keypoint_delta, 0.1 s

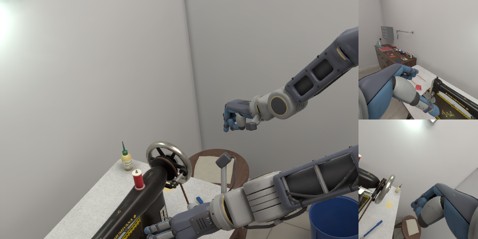R 30 836 1101, -40 91 10, -57 -33 75, 0, tips 18 37 67, 15 39 104, 6 37 63, -9 34 56. L -103 734 693, -49 60 63, 80 2 60, 81, tips 13 10 103, 18 -89 104, 3 -89 105, -11 -90 102. Camera 1149, -7 58 81, 99 12 0

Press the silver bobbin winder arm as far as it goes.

R465534472508503506502502499t499499500i499500500m500500500r500500500 L500500500
